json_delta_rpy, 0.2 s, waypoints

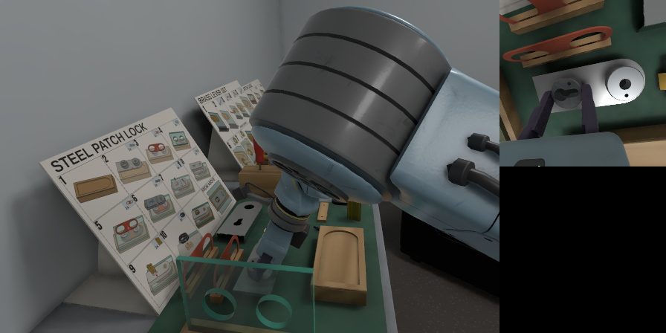R 653 -42 36, 41 22 -89, 46 -89 -1, 43. Base. Camera 277 336 403, 68 -65 -34, -71 -70 -8

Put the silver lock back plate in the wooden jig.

{"arm": {"position": {"x": -20.8, "y": -17.5, "z": 19.0}, "rotation": {"roll": 0.0, "pitch": -0.1, "yaw": 0.0}, "grip": 0.47}}
